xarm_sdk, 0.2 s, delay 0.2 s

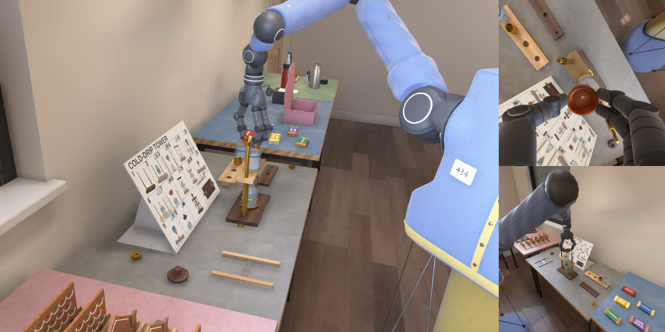R 401 -647 273, 0 -1 -100, -18 98 -1, 47, tips 0 -35 176, 15 34 178, -15 34 178. Base. Camera 1035 493 744, -45 -80 -40, -88 47 6
arm.set_servo_cartesian([400.7, -646.6, 272.6, -179.4, -0.2, -169.8])
arm.set_gripper_position(261)
arm.move_thumb(0.0, -35.1, 176.3)
arm.move_index(15.2, 34.0, 177.7)
arm.move_middle(-15.2, 34.4, 178.0)
base.move(0.0, 0.0, 0.0)

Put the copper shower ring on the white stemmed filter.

arm.set_servo_cartesian([399.9, -635.9, 267.7, -180.0, -0.3, -169.4])
arm.set_gripper_position(179)
arm.move_thumb(0.0, -24.4, 173.7)
arm.move_index(15.2, 25.3, 175.9)
arm.move_middle(-15.2, 24.8, 176.1)
